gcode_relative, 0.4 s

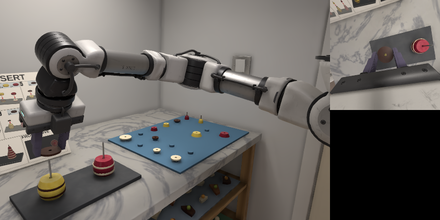R 701 376 135, 43 2 -90, 5 -100 0, 43. Base. Camera 174 530 352, 70 -67 -25, -69 -72 2

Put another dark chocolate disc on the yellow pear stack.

G91 G1 X-2.3 Y3.2 Z-1.1 A0.0 B0.0 C0.0 S41.1
